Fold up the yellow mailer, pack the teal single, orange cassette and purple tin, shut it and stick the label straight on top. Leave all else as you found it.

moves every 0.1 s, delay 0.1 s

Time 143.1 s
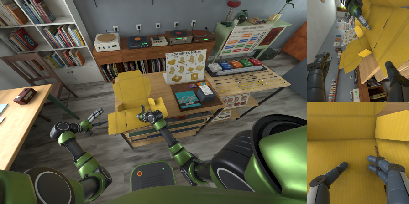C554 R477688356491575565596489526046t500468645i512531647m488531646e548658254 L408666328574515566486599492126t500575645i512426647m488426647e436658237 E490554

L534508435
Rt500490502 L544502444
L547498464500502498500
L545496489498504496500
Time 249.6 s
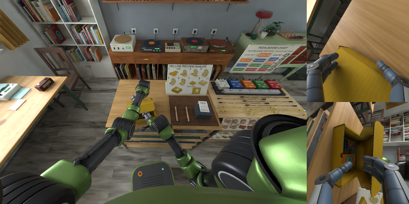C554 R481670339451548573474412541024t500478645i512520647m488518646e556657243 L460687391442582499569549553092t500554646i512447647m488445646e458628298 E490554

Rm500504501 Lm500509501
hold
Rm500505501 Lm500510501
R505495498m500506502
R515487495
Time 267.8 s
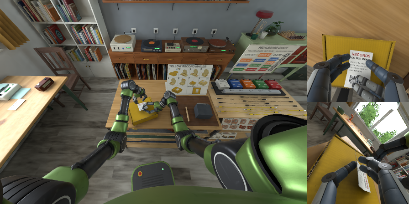C554 R478683363403524498480422560003t500489645i512510647m488510646e542650289 L469679379493599508593504538036t500527646i512474647m488475647e446642284 E490554

R499500497 L500525498
Rt500499500 L499520498
L499516499
L500511499
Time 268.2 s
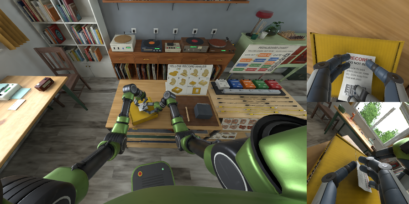C554 R478683363403525499479422559004t500489645i512510647m488510646e543650289 L469687379493599508593503538036t500527646i512474647m488475647e447643283 E490554

L500509499
hold
hold
hold
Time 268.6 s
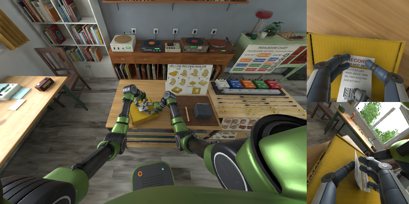C554 R477683363403525499479422559004t500489645i512510647m488510646e542650289 L469688380494599509593502537035t500526645i512474647m488474646e446643283 E490554

Lt500502501
hold
Lt500503501
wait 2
Lt500504502
Rt500501500
R499500500
hold
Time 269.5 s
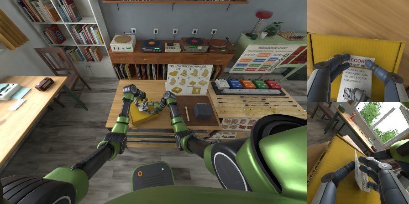C554 R477683363403525498479422559003t500489645i512510647m488510646e542650290 L469688380494599509593502537035t500526645i512474647m488474646e446642284 E490554

Lt500505502
hold
Rt500499500 L499508498
Lt500506502
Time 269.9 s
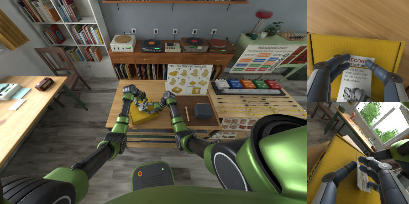C554 R477683363403525498479422559003t500490645i512510647m488510646e542650290 L469688380495599509593502537035t500526645i512474647m488474646e446643284 E490554

Rt500495500i500504499m500504500
R499499501t500488500i500510499m500509500
R499498502t500486500i500509500
R499497502t500488500 Lt500507501
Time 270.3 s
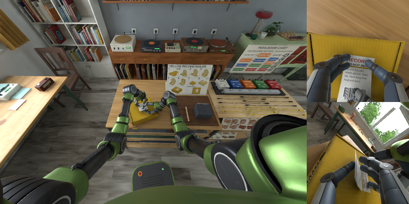C554 R477683364403525499479422559014t500483645i512515646m488515646e542649290 L469688380495599509593502537035t500526645i512474647m488474646e446643284 E490554

R499497501t500492500
R500497499 Lm500500501
R500497498t500498501i500501500 Lt500507502m500500501
R501498497t500500501 Lt500507502
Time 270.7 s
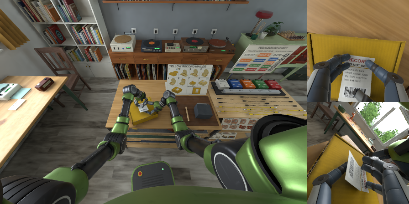C554 R477682364403525499479422559027t500474645i512519647m488519646e542649290 L469688380495599509593502537035t500526645i512474647m488474646e446643283 E490554

R501498496t500501501
R501499495t500502500
R502500496t500504500 Lt500508502
R502501496t500504500 Lm500499501
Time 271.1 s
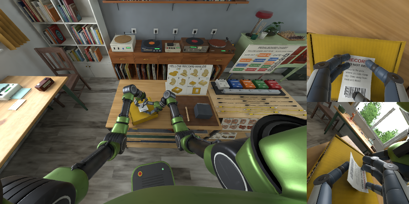C554 R477682363403525499479422559027t500475646i512519647m488519646e543650289 L469688380494599509593502537035t500527645i512474647m488475646e446642284 E490554

R502500496
R501500496
R501500497 Lm500498501
hold
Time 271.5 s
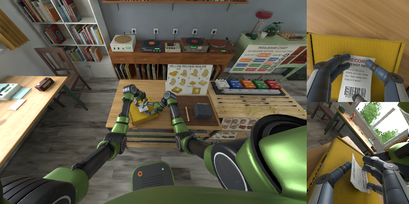C554 R478682362403525499479422559023t500479646i512519647m488519646e543651288 L469688380494599509593502537035t500527645i512474647m488475647e446642284 E490554

hold
hold
R501500499
R501500497
R502500496 Lt500508502m500497501
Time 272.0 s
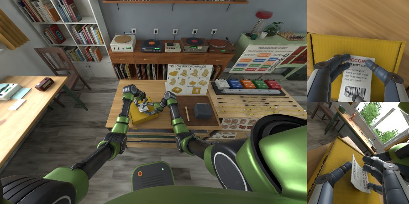C554 R478682361403525498479422559023t500479646i512519647m488519646e543651287 L469688380494599509593502537035t500527645i512474647m488475647e446642284 E490554

R502500496
R502500496
R502500496
R501500496 Lt500509502
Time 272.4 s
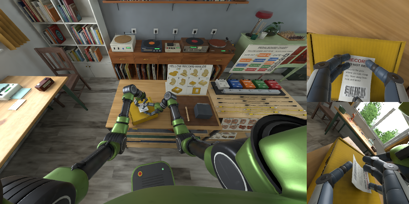C554 R479682360403525499479422559023t500479646i512519647m488519646e543651286 L469688380494599509593502537035t500527645i512474647m488475647e446642284 E490554

R501500496
R502500496 Lm500496501
R502500495
R503500494
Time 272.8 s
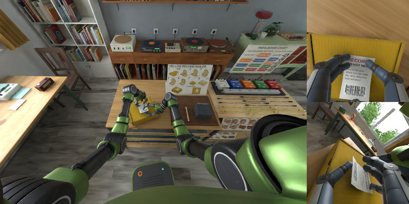C554 R480682358403525499479422559023t500479646i512519647m488519646e544652284 L469688380494599509593502537035t500527645i512474647m488475646e446642284 E490554

R503500493 Lt500509503
R504500491
R503500491
R502500493 Lt500510502
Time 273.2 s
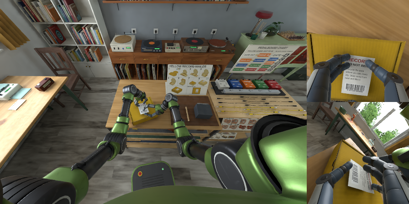C554 R481682356403525499479422559023t500479646i512519647m488519646e545653281 L469688380495599509593502537035t500526646i512474647m488474647e446643284 E490554

Lm500497501
R501500499
hold
Lt500510502
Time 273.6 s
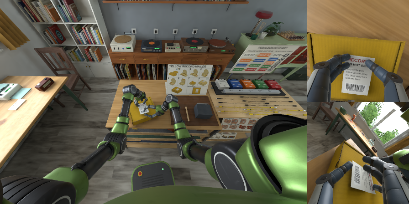C554 R481682354403525499479422559023t500479646i512519647m488519646e545653281 L469688380495599509593502537036t500527646i512474647m488474647e446643284 E490554

hold
hold
Lt500511501
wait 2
Lm500497501
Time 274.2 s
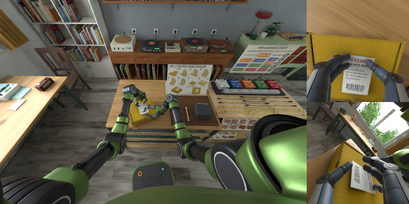C554 R481682354403525499479422559023t500479646i512519647m488519646e545653281 L469688380495599509593502538037t500528645i512474647m488474647e446642284 E490554

hold
Lt500508502
hold
R505498497501501499500t500492500i500508500m500509500
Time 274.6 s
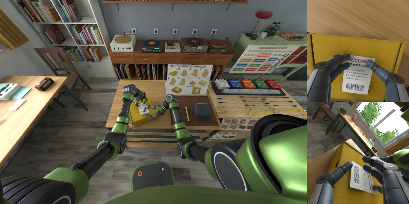C554 R481682354403525499479422559023t500479646i512519647m488519646e545653281 L469688380494599509593502538038t500529645i512474647m488474647e446642284 E490554

R514494492503504497500t500484500i500517500m500517500 Lt500507502
R527490491506509494500t500483500i500518500m500518500 L500505498
R539486495510514490500 L500500498
R548483503513519487500i500506500 L502495493t500507502
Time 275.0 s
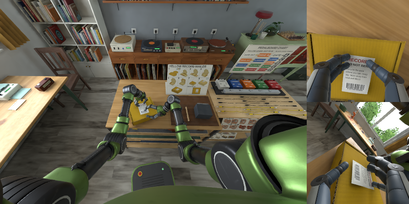C554 R487680352405530506479420557053t500464646i512534647m488534647e547656272 L469687380495599509593502538038t500529646i512474647m488473647e446643284 E490554

R553481510515523484500 L505491485m500499500
R554481515516525483500 L508490478t500501500m500502499
R553482517516525483500 L509494475t500494498
R550484518516524484500 L508503479t500493498
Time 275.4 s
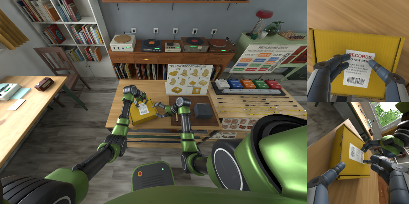C554 R506674356418543538477415548060t500461646i512538647m488538646e549657259 L471685374494599508593503538044t500534647i512474647m488472647e447645278 E490554

R545486518514522485500 L504510487m500501500
R538489517512519487500 L501512494
R530491515510515489500 L500511498
R521494511507511492500 L500508499t500499500
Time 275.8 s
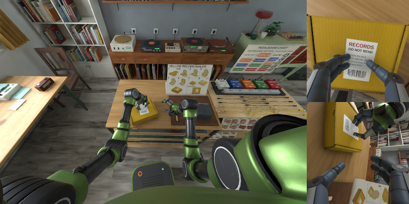C554 R522669364439547564473412540060t500461646i512538647m488538646e549658254 L473688371494599508593503538037t500528645i512474647m488474647e447647275 E490554

hold
R504499502 Lm500501500
hold
L499504499
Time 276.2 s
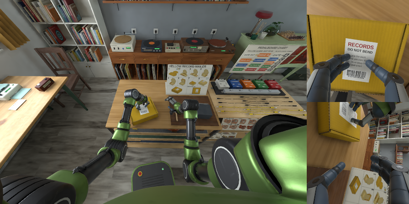C554 R527668367447547570472412538060t500461646i512538647m488538646e549658254 L473688371494599509593502537036t500527645i512474647m488473646e447647276 E490554

L499499498m500502500
R499499499501500500500 L500494494t500501501
R499499499 L504489486
L507489480
L509495476m500499500
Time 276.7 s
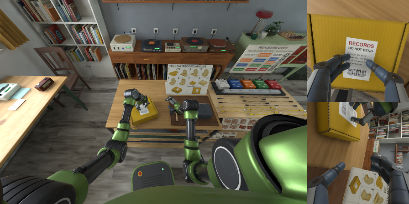C554 R527668366447547571472412537060t500461646i512538647m488538646e549658252 L474685367494599508593503538036t500528646i512474647m488475646e447648272 E490554

L508503479
L505509486
L502512493
L500511498
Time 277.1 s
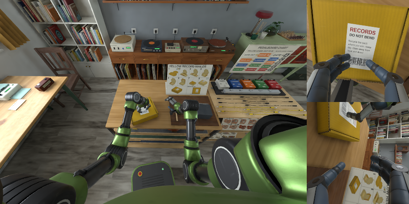C554 R527668366447546571472411537060t500461646i512538647m488538646e549658253 L476687362493599508593503538037t500528646i512474647m488474646e447651268 E490554

L500508499
hold
Lt500501500
hold
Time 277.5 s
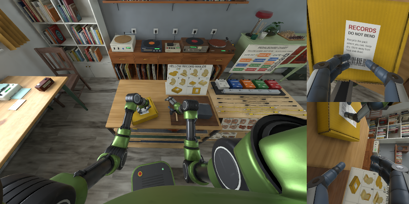C554 R527668367447546571472411537060t500461646i512538647m488538646e549658254 L476688362494599509593502537035t500526645i512474647m488474646e447651268 E490554

L498503499m500501500
L498498498m500501501
L497488498t500502501
L494475496501500501500t500501501
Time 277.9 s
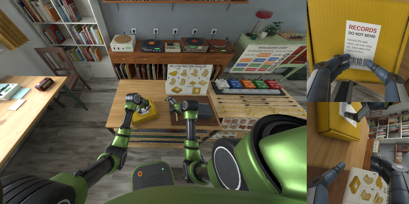C554 R527668366447547571472412537060t500461646i512538647m488538646e549658253 L476687362494599508593503537036t500527645i512474647m488474647e447651268 E490554

L486462492503500502500
L473457485504500504500t500499500
L459458479506500505500
L447464474508500506500
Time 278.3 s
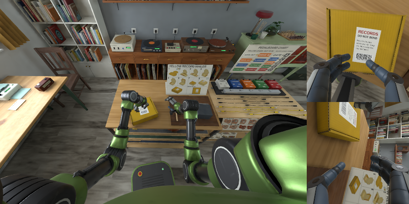C554 R527668366447546571472411537060t500461646i512538647m488538646e549658253 L468673358490599513593504538036t500528646i512474646m488474647e445652265 E490554

L439470470510501507500
L435476468510501508500
L437482468510501508500
L442487471509501507500
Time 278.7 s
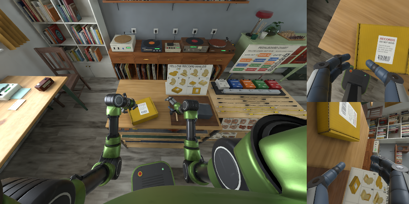C554 R527668366447546571472411537060t500461646i512538647m488538646e549658253 L446664348483595526593507537036t500527646i512474646m488474647e440655254 E490554

L450491475508500506500
L459493480506500505500
L472495486504500504500
L485497492
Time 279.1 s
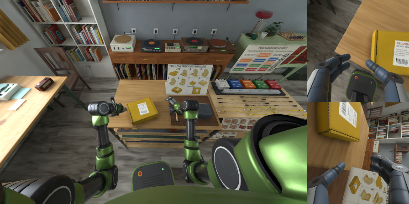C554 R527668367447547571472411537060t500461646i512538647m488538646e549658253 L431661341477591534592509537036t500527646i512474646m488474647e438657245 E490554

hold
hold
L500500499
hold
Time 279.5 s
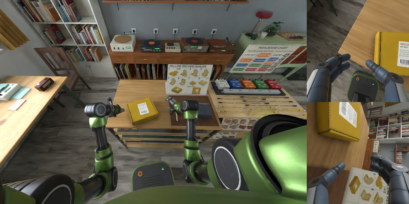C554 R527668366447547571472411537060t500461646i512538647m488538646e549658253 L429661340476591534592510537036t500527646i512474646m488474647e438657244 E490554

hold
hold
R500499498
hold
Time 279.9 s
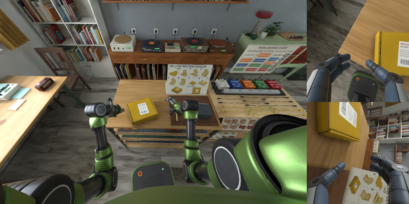C554 R527668366447547571472411537060t500461646i512538647m488538646e549658253 L429661340476591534592510537036t500527646i512474646m488474647e438657244 E490554

hold
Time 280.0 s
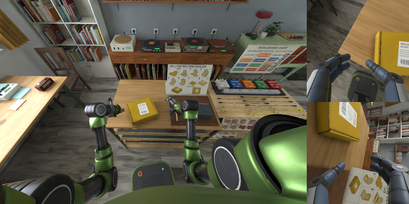C554 R527668366447547571472411537060t500461646i512538647m488538646e549658253 L429661340476591534592510537036t500527646i512474646m488474647e438657244 E490554

hold
hold
hold
hold
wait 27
done
